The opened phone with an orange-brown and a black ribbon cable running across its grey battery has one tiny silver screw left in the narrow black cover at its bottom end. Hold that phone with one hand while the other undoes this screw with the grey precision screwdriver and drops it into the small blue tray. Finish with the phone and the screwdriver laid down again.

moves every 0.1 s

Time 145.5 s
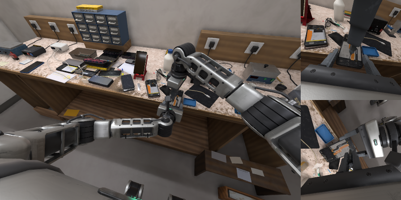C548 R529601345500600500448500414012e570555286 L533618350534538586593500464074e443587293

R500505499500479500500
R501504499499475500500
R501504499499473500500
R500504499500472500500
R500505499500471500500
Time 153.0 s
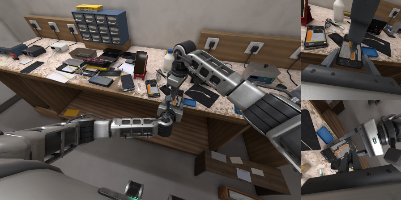C548 R530599345500600499440499420012e570554286 L533617350534537586593500463074e443587294

hold
hold
R500500500500500500500
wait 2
R500501500
R500503500
R500504499
R500504499500496500500
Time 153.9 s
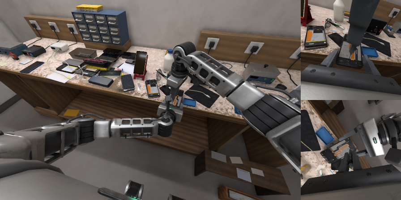C548 R529600345500600500440500420012e570554286 L533617350534537586593500463074e443587294

R500503500500476500500
R500502500500454500500
R501501499500444500500
R501501499500441500500
R500501499500441500500
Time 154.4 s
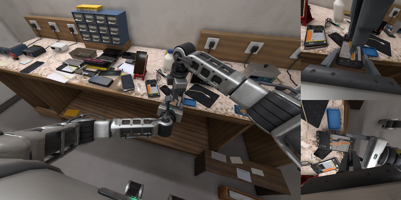C548 R530601345500600500514500401012e572551287 L533618350534537586593500464074e443587293

R500502500500441500500
R500502500500441500500
R500502499500441500500
R500501499500441500500
R501501500500441501500
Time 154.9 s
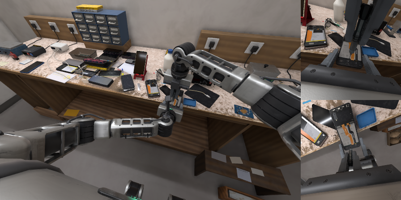C548 R529601345500600500595500468012e573548287 L533618350534537586593500464074e443587293

R501502500500441501500
R500502500500441500500e500499500
R500502500500441500500
R500502500500441500500
R500501500500441501500
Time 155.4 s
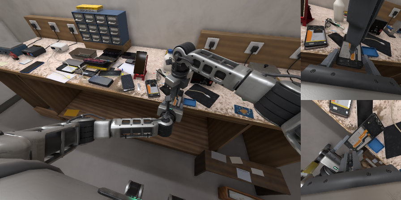C548 R530601345500600500572500570012e573545288 L533618350534537586593500464074e443587293

R500501500500441501500
R500501500501441500500
R500502500501441500500
R500502500500441500500
R500502500500441500500
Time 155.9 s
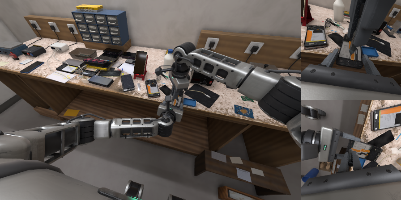C548 R530601345500600500471500596012e574543288 L533618350534537586593500463074e443587294

R499501500500441500500
R500501500500441500500
R500501500500441500500
R500502500500441500500
R500502500500441500500
